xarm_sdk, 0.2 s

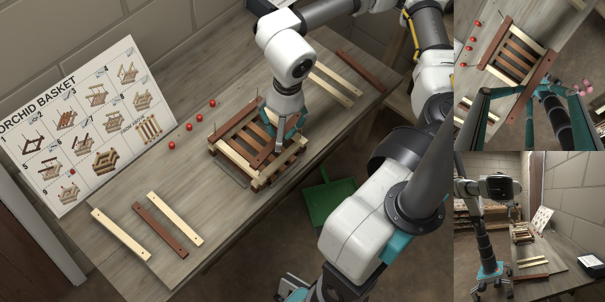R 333 -133 202, 1 1 -100, -99 -11 -1, 26, tips 0 -16 198, 17 11 199, -18 11 201. Base. Camera -75 430 1264, 38 -36 -85, -70 -71 -1
arm.set_servo_cartesian([332.6, -133.3, 202.1, -179.5, 0.5, -83.6])
arm.set_gripper_position(125)
arm.move_thumb(0.0, -16.1, 198.2)
arm.move_index(17.4, 11.4, 199.5)
arm.move_middle(-17.7, 11.2, 200.6)
base.move(0.0, 0.0, 0.0)

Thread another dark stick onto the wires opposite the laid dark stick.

arm.set_servo_cartesian([320.6, -155.0, 188.3, -180.0, 0.2, -89.7])
arm.set_gripper_position(53)
arm.move_thumb(0.0, -0.3, 193.0)
arm.move_index(10.9, -1.2, 195.9)
arm.move_middle(-11.2, -2.2, 197.4)
base.move(0.0, 0.1, 0.0)
